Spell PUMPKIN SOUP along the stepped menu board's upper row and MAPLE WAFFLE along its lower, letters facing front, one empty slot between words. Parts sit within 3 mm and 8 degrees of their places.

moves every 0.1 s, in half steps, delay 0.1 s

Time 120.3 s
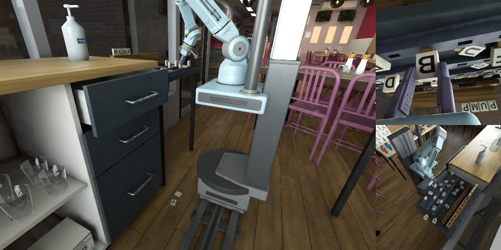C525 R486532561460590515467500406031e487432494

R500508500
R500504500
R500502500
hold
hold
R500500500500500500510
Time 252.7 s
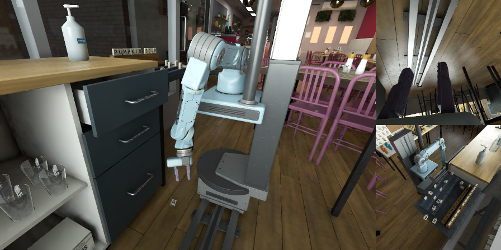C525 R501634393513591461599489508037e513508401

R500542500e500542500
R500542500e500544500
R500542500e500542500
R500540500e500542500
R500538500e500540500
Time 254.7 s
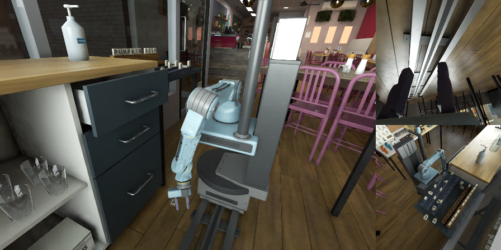C525 R501676393513591461599489508037e513550400

R500530500e500530500
R500532500e500532500
R500530500e500530500
R500528500e500530500
R500530500e500530500
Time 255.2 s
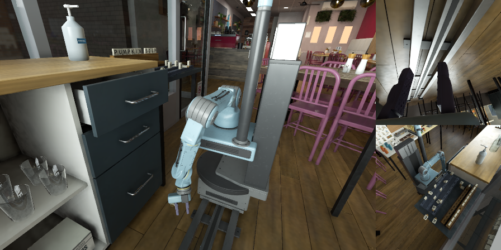C525 R501684393513591461599489508037e513559400

R500530500e500530500
R500528500e502528501
R500536500e500536500
R500538500e500540500
R500538500e500540500
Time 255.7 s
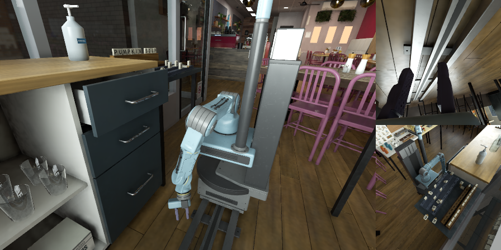C525 R501694393513591461599489508037e514568400

R500538500e500538500
R500538500e499538502
R500540500e500540500
R500538500e500540500
R500536500e500536500
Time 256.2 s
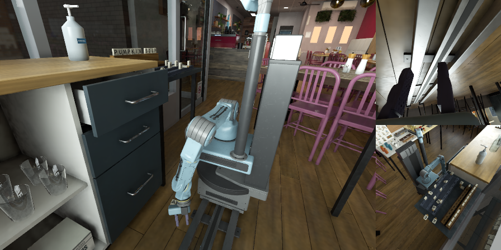C525 R501704393513591461599489508037e514579400

R500536500e500538500
R500538500e500538500
R500536500e500536500
R500534500e500534500
R500530500e500530500
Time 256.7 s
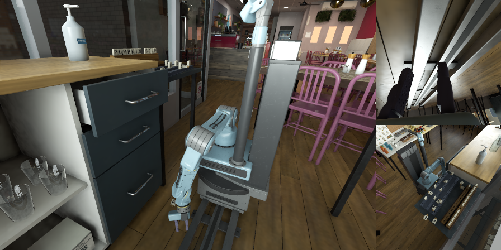C525 R501714393513591461599489508037e514589400

R500524500e502524501
R500516500e502518501
R500510500
hold
hold
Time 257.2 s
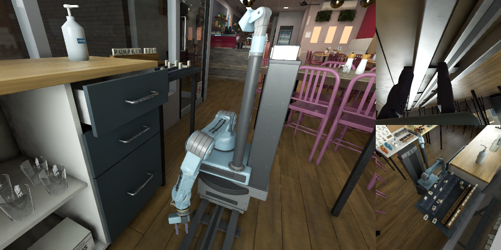C525 R501718393513591461599489508037e514592401

hold
hold
R500502504
R497502512504496500500
R491502534513492501500
R483502555521490503500
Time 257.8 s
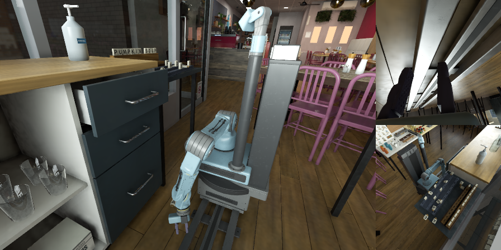C525 R501718395514592464599489510037e513592401

R475504576528488503500e500502500
R468508588532490505500e501508498
R458512589532496510500e498516499
R450516587530502513500e499524497
R445524584525510520500e506544494
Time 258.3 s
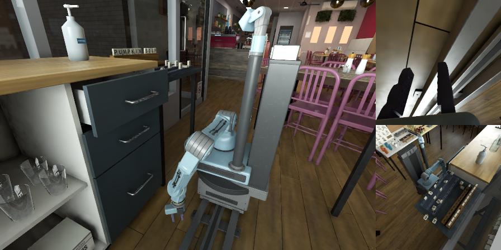C525 R492720417510599491599491513037e513596401

R446532579521514524500
R459536580511518516500
R477534584502520508500e472556516
R490534590495520504500e459558526
R499532591488522500500e449556535
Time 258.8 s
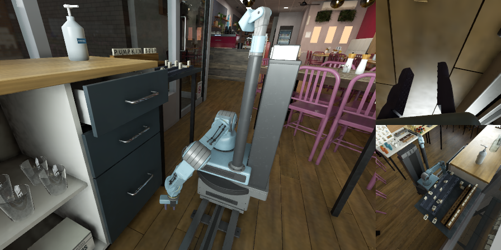C525 R481729441496600502600504498037e507610404

R508528588482522499500
R514524581477520500500
R520520568477518500500
R519516553479516499500e443538559
R513510533486510501500e464526541
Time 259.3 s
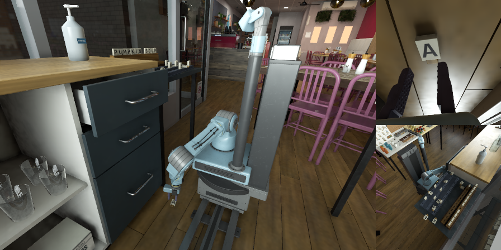C525 R484735462495599485598501478037e490623419

R507506516493504500500e481514524
R502502504497502501500
hold
R500500500
hold
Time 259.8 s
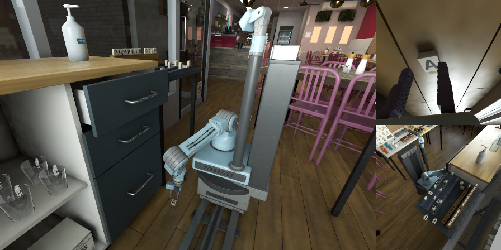C525 R486736466494598480597501475037e487625422

hold
R500506500
R502510501
R502512501498500499500
R502512501
R501510503
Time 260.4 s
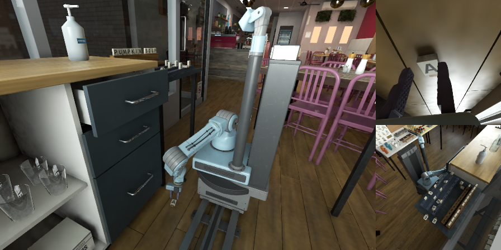C525 R486739466495598479597500475037e487627423

R501510503
R500512500498502499500
R500512500
R500510500500500500500
R500510500
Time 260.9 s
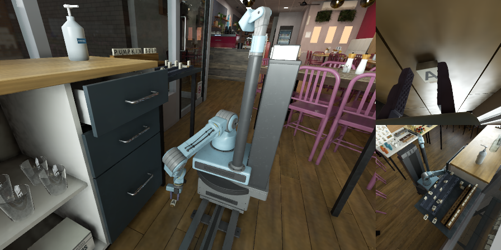C525 R486742466495598479597499474037e486629425

R500512500
R500512500
R500508500
R497504501
hold
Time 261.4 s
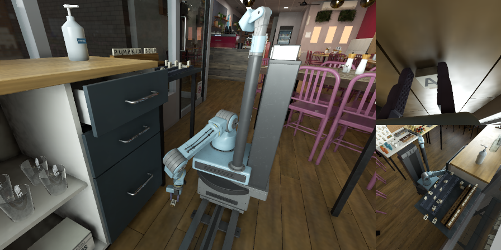C525 R486744466495598479597499474037e486631425

R500500500
hold
R500500500500500500487
Re505504496
R497500501
hold
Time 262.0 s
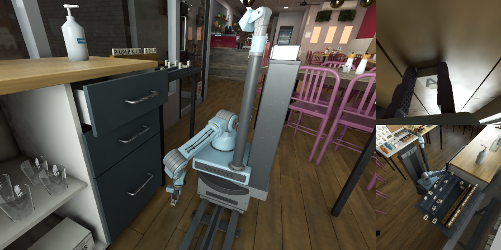C525 R486744466495598479597499474031e487631425

hold
hold
R500500500500500500490
hold
hold
R500496500
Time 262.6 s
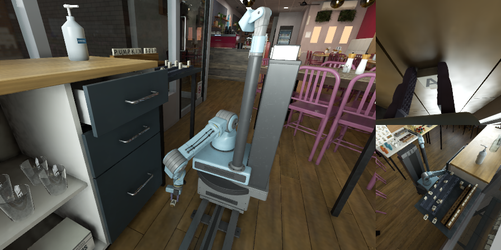C525 R486744466495598479597499474031e487631425

R500488500
R501470498
R501454491503498499500
R504456463512492496500e540450445
R505466433521486492500
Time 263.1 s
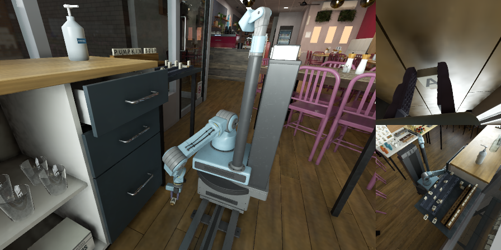C525 R486737465496598481597499475031e490623419

R507474418523480493500
R505476410521476496500e581446432
R505472410513470498500e576450443
R504464412502462501500e565454457
R503456413489448503500e557458467
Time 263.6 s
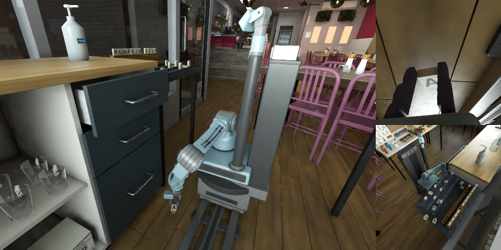C525 R487729441502600497600498498031e510608402

R504452416480438502500e550464472
R509454412474438501500
R512464409472448497500
R522480408475474495500
R531492409482500491500e515478495
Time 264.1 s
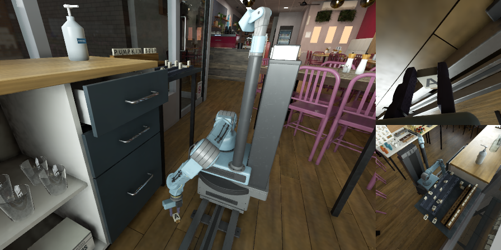C525 R490718417508597478588504547031e519598398

R540500410485522493500e524482491
R545502417487534495500e527484490
R538502432489538496500e523488493
R531502449492536498500e523492493
R520502470497526498500e517496494
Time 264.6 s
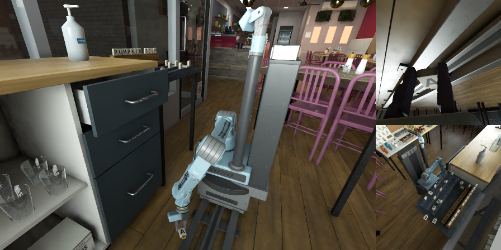C525 R500718395505593464597504524031e526594395

R511502486498514499500
hold
hold
R500500500
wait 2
R500496500
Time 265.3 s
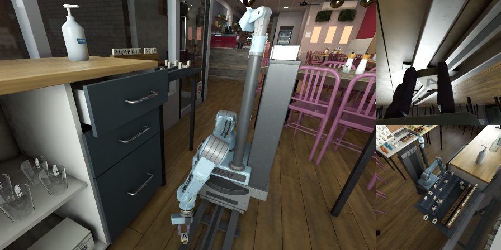C525 R502718392502593463599503515031e527594395

R500490500e500490500
R500484500e500484500
R500478500e500478500
R500472500e500472500
R500464500e500464500
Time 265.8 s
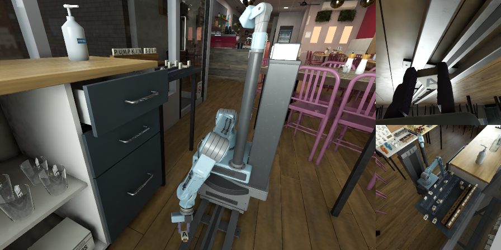C525 R502713392502593463599503515031e527589395

R500460500e500460500
R500456500e500454500
R500452500e499450502
R500458500e500458500
R500460500e500460500
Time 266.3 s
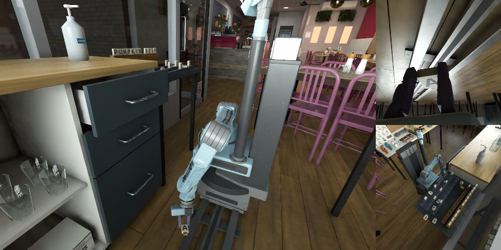C525 R502700392502593463599503515031e527577395

R500460500e500460500
R500460500e500460500
R500460500e500460500
R500458500e500458500
R500458500e500458500
